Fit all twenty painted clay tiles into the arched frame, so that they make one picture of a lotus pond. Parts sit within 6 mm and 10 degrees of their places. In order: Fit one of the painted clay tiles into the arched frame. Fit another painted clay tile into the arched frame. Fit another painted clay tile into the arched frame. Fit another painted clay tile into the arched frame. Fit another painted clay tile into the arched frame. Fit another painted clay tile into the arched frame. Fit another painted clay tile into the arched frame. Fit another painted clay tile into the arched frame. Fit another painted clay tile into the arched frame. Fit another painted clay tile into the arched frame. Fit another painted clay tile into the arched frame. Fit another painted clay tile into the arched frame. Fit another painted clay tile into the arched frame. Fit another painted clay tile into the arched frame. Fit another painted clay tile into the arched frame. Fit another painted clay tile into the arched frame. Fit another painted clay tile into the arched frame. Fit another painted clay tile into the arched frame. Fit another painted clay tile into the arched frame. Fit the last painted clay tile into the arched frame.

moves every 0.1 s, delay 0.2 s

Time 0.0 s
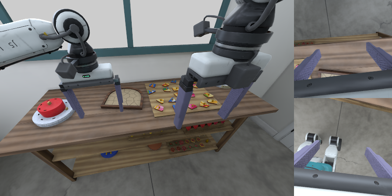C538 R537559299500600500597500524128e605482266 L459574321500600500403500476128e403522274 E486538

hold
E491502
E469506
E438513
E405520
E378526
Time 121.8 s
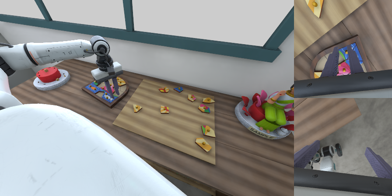C547 R611581228500600500549500413128e610514153 L458610357500600500423500436024e393538316 E536547

L547499480
L547500480
L547500480
L548501480
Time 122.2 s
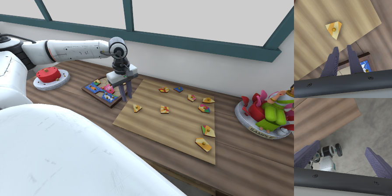C547 R611581228500600500549500413128e610514153 L477609349499600500423500436024e404537325 E536547

L548500480e540499519
L548500480e542497516
L547500480
L547500480
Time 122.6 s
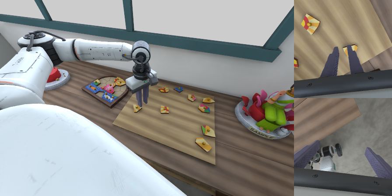C547 R611581228500600500549500413128e610514153 L498609340499600500423500436024e421537334 E536547

L547500480
L547500480
L548500480
L548500480
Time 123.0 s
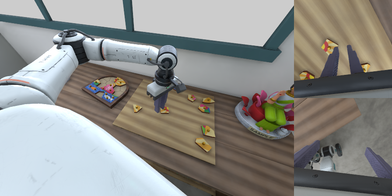C547 R611581228500600500549500413128e610514153 L519609331499600500423499436024e442537339 E536547

L547500480e547498494
L547500481
L548501481
L547502480
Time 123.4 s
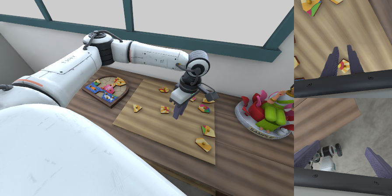C547 R611581228500600500549500413128e610514153 L540609322499600500423499436024e464538338 E536547

L546504480
L545506481
L538507485
L529506489
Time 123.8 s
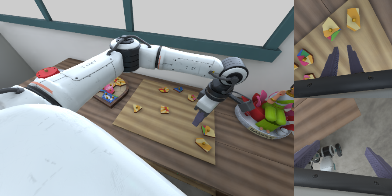C547 R611581228500600500549500413128e610514153 L560611313499600500423499436024e485538330 E536547

L519505493
L511504496
hold
hold
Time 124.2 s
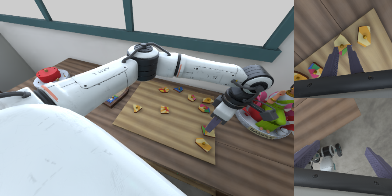C547 R611581228500600500549500413128e610514153 L572613309499600500423499436024e498540322 E536547

hold
L500500500
hold
L500504500
L499508500
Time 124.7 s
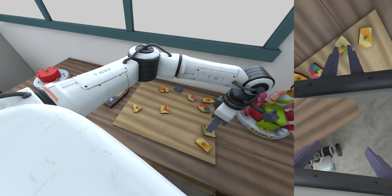C547 R611581228500600500549500413128e610514153 L572613309500600500423500436024e499541321 E536547

L499511500
L500511500
L500507500
L500503501500500500484
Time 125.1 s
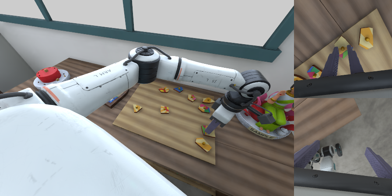C547 R611581228500600500549500413128e610514153 L572616308500600500423500436024e498542321 E536547

L500502501
L500502500
hold
L500501500
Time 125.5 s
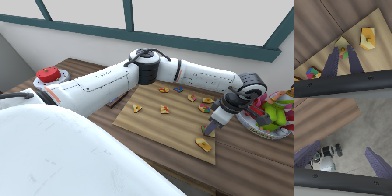C547 R611581228500600500549500413128e610514153 L572619309500600500423500436022e499543321 E536547

L500501500500500500496
hold
L500501500500500500496
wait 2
L500494500
L499488500
L496483503500498500500
L490482506500495500500
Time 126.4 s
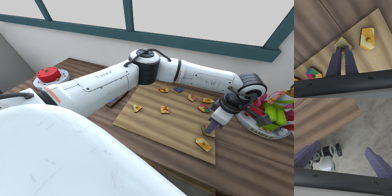C547 R611581228500600500549500413128e610514153 L572618309500600500423500436010e498543321 E536547

L480484510500492500500
L471486515500489500500
L463488520499487500500
L458491523499487501500
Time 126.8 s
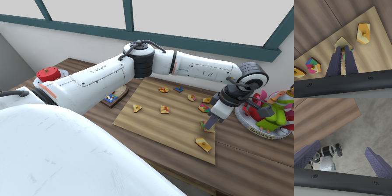C547 R611581228500600500549500413128e610514153 L567611311500600500428500431010e493539325 E536547

L455495525500487501500
L455498525500487501500
L455500524500487501500
L455500524500487501500
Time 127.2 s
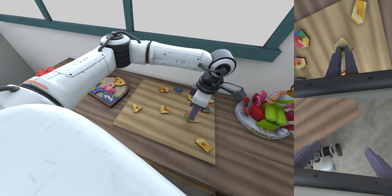C547 R611581228500600500549500413128e610514153 L550607321500600500443500418010e475537335 E536547

L454500524500487501500
L454500525500487500500
L455500525500487500500
L455500525500487501500e456497498
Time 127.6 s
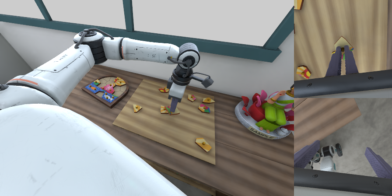C547 R611581228500600500549500413128e610514153 L532607330500600500458500409010e455537339 E536547

L455500524500487501500e458495493
L455499524500487501500
L455499524500487500500
L455499525500487500500
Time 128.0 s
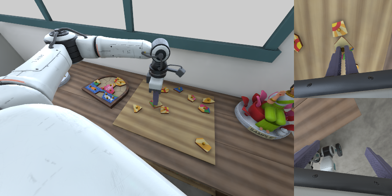C547 R611581228500600500549500413128e610514153 L509607343500600500480500402010e434536338 E536547

L455500525500487501500
L455500525500487501500
L455501524500487500500
L455502524500487500500
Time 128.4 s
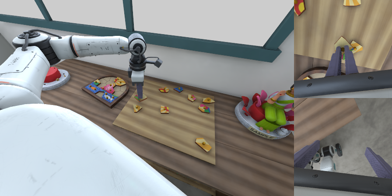C547 R611581228500600500549500413128e610514153 L492607352500600500497500400010e417537333 E536547

L455504524500488501500
L457505523500488501500
L464506520500487500500
L473505515501487500500
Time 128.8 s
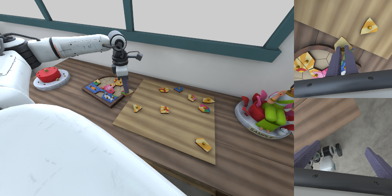C547 R611581228500600500549500413128e610514153 L470608364500600500519499402010e405537326 E536547

L483504510501491501500
L490503506500495501500
hold
hold
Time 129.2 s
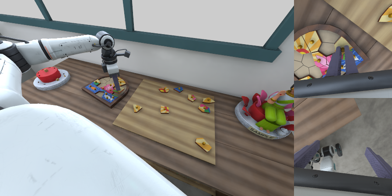C547 R611581228500600500549500413128e610514153 L457610371500600500536500407010e400538322 E536547

hold
hold
L500505500
L500510500
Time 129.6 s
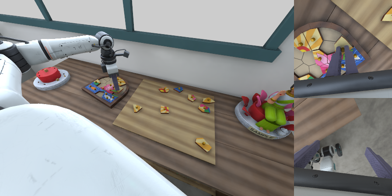C547 R611581228500600500549500413128e610514153 L456611372500600500538500407010e400538322 E536547

L500511500
L501510499
L500508499
L500506499
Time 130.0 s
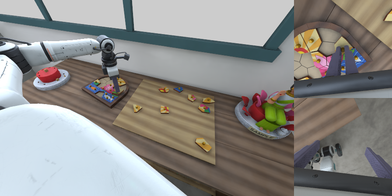C547 R611581228500600500549500413128e610514153 L456615372500600500538500407010e400539323 E536547

L500504498
L500503498
hold
hold
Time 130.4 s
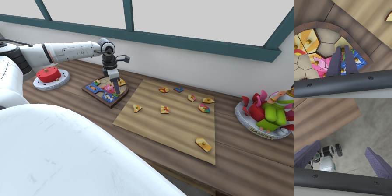C547 R611581228500600500549500413128e610514153 L456617371500600500538500407010e400539322 E536547

L500500500500500500514
hold
hold
hold
hold
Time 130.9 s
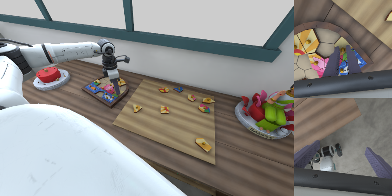C547 R611581228500600500549500413128e610514153 L456617371500600500538500407024e400539322 E536547

hold
L500493500
L500486499
L503481497
L508480495
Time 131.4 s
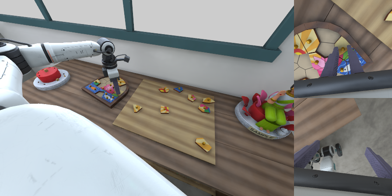C547 R611581228500600500549500413128e610514153 L456615371500600500538500407024e400539322 E536547

L515480492
L521481488500500500500e506494506
Re500500500 L527484483e509493507
L530487481
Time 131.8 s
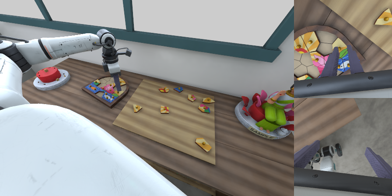C547 R611581228500600500549500413128e610514153 L461607368500600500538500407024e401538323 E536547

L527493484
L521497488
L514500491
L507501495
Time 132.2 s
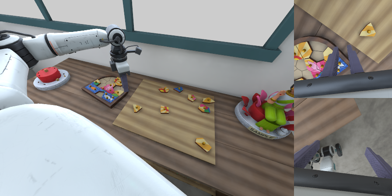C547 R611581228500600500549500413128e610514153 L473602361500600500538500407024e405536326 E536547

L503500498
L501500500
hold
hold
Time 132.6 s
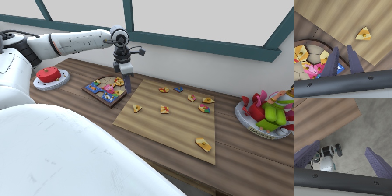C547 R611581228500600500549500413128e610514153 L476602359500600500538500407024e407536328 E536547

B500500501
B500500508
B500500522
L499500500 B500500538
R499500501 B500500551
L499500500 B500500560
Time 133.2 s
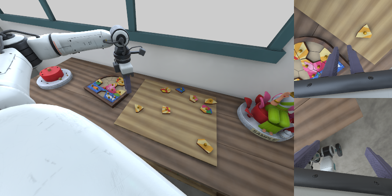C547 R611581228500600500549500413128e610514153 L475602359500600500538500407024e407536328 E536547

R500500501 L499500500 B500500567
B500500569
B500500567
B500500562
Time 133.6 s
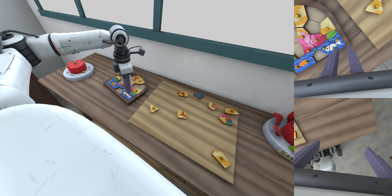C547 R611581228500600500549500413128e610514153 L475602359500600500538500407024e407536327 E536547

B500500553
B500500540
L501500500 B500500525
R500500499 B500500510
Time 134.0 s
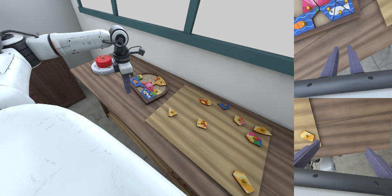C547 R611581228500600500549500413128e610513153 L475602359500600500538500407024e407536327 E536547

L502500500 B504500501
R500500499 B509500499
B509500500
B504500497
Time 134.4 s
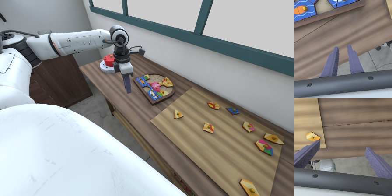C547 R611581228500600500549500413128e610514153 L476602359500600500538500407024e408536328 E536547

B500500488
B499500476
B500500463
R501501500 L501500500 B500500451
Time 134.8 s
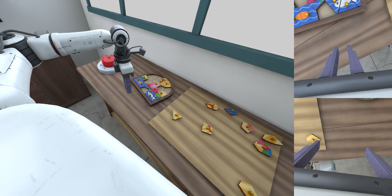C547 R611581228500600500549500413128e610514153 L476602359500600500538500407024e408536328 E536547

R501500499 L501500500 B500500442
R500500498500501500500 L501499500 B500500435
R500500499 L501500500 B500500429
B500500426
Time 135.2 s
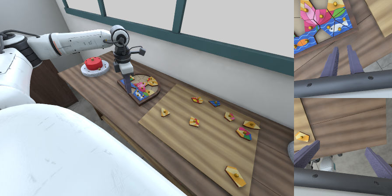C547 R611581228500600500549500413128e610515153 L476602359500600500538500407024e408536328 E536547

B500500426
B500500427
B500500431
B500500438
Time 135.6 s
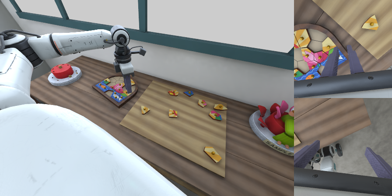C547 R611581228500600500548500412128e610515152 L476602359500600500538500407024e408536328 E536547

B500500447
B500500456
L499500500 B500500468
R500500501 B500500480
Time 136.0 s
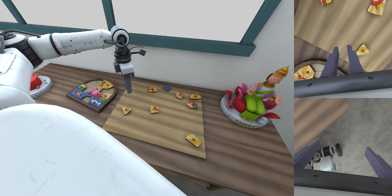C547 R611581228500600500548500412128e610515152 L476602359500600500538500407024e408536328 E536547

hold
R500500501500499500500 L499500500
hold
hold
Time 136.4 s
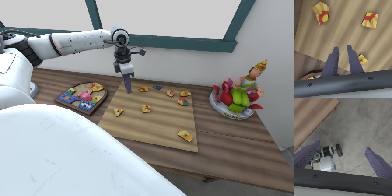C547 R611581228500600500548500412128e610514153 L476602359500600500538500407024e408536328 E536547

L500500500
hold
hold
L504501496500502500500
L510501492500504500500
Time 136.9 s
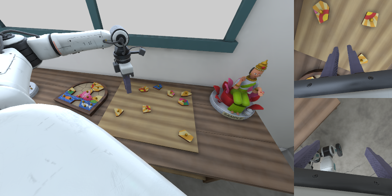C547 R611581228500600500549500413128e610514153 L476602359500600500538500407024e407536328 E536547

L519502486500507500500
L526504480500509500500
L534506473500510500500
L539506469500511500500
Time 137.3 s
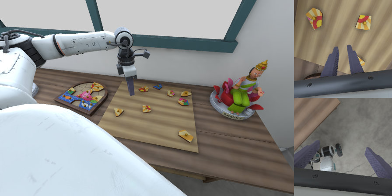C547 R612581228500600500549500413128e610514153 L480603356500600500532500405024e410536329 E536547

L541506467500511500500
L541507466500510500500e536500514
L541507467499510500500e539499512
L541506467499510499500
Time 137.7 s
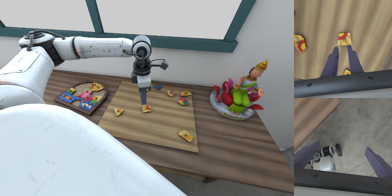C547 R611581228500600500549500413128e610514153 L498606341499600500514500401024e422537335 E536547

L541507467500510499500
L541507467500511499500
L541507467500511500500
L541507468500510500500
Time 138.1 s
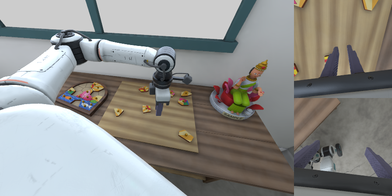C547 R611581228500600500549500413128e610514153 L517609326500600500499500400024e440538339 E536547

L541506468500510499500
L539506469499511499500
L533505474499511499500
L525504480500510499500e528498492
